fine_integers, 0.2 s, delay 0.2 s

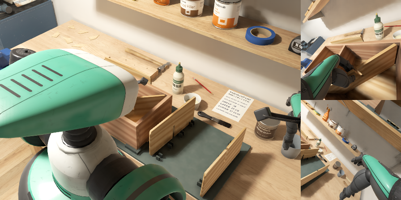R 414 -284 513, 28 18 -94, 82 46 33, 96, tips 15 -12 123, 21 106 124, 4 106 125, -13 107 122, -28 104 102. L 414 376 151, 10 -4 -99, -58 -81 -3, 4, tips 14 -37 124, 23 -56 126, 6 -56 125, -10 -43 56, -22 -42 51. Base. Camera -193 -459 1062, 50 56 -66, 75 -67 0
41382,-28372,51349,14866,25467,4493,9600,1496,-1207,12305,2108,10567,12423,398,10634,12532,-1252,10670,12162,-2813,10437,10222,41422,37596,15105,29792,-9632,1727,421,1392,-3668,12394,2341,-5593,12552,584,-5586,12487,-1010,-4329,5568,-2196,-4162,5085,0,0,0

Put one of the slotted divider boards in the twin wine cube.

41373,-28389,51340,14866,25470,4494,9600,1492,-1200,12307,2112,10562,12425,393,10631,12533,-1256,10665,12164,-2816,10434,10224,41434,37598,15482,29802,-9628,1747,633,1390,-3562,12398,2352,-5705,12562,591,-5688,12487,-1022,-4356,5547,-2132,-4088,5148,-8,9,2
